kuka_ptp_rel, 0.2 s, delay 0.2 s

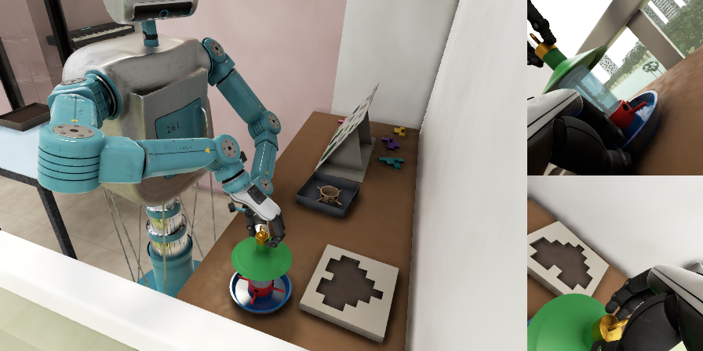R joints 104 45 -112 119 49 -68 89, 494 -177 197, 0 -1 -100, 100 -4 0, 34, tips 16 23 124, 23 73 125, 6 71 125. L joints 45 15 -83 82 -8 -16 55, 452 -112 22, 28 -41 -87, -49 72 -50, 0, tips 14 -41 124, 21 -55 125, 3 -57 125. Torso joints 351. Base. Camera 767 -711 757, -38 74 -55, 88 47 3

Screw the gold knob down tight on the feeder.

R: PTP_REL {A1 4.12, A2 0.46, A3 -5.45, A4 -4.18, A5 14.78, A6 11.98, A7 -25.08}
R: GRIP(40.6)
R: SET_middle({middle_x 1.0, middle_y 1.0, middle_z 0.1})
L: PTP_REL {A1 0.03, A2 0.00, A3 -0.02, A4 0.07, A5 0.00, A6 -0.09, A7 0.00}
L: GRIP(0.3)
